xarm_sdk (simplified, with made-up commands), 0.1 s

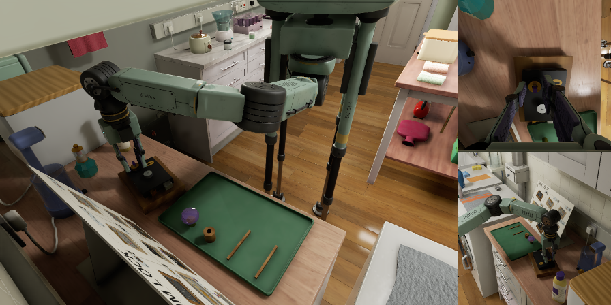R 629 -409 81, -1 0 -100, -87 50 1, 30. Base. Camera 1054 85 549, -72 -33 -61, -38 93 -6
arm.set_servo_cartesian([629.0, -409.5, 80.9, 179.6, -0.4, -120.0])
arm.set_gripper_position(214)
base.move(0.0, 0.0, 0.0)

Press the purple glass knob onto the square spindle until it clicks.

arm.set_servo_cartesian([630.7, -403.4, 95.9, 179.7, -0.4, -120.0])
arm.set_gripper_position(413)
base.move(-0.1, 0.3, 0.0)
